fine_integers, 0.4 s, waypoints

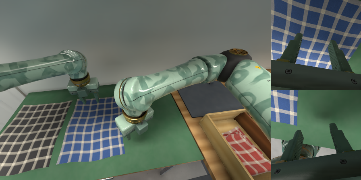R 342 -42 101, -1 0 -100, 42 -91 0, 51. L 533 139 88, 0 1 -100, -1 -100 -1, 51. Base. Head -10 46. Camera 180 -14 493, 68 -12 -72, -17 -98 0
34154,-4207,10132,30642,6798,-126,5145,53292,13949,8840,-31358,205,53,5071,0,0,0,-1758,8019

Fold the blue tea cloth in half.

33967,11731,5958,31450,567,-107,5145,57191,13360,5800,-31372,82,13,5070,2,-2,0,-1756,8019
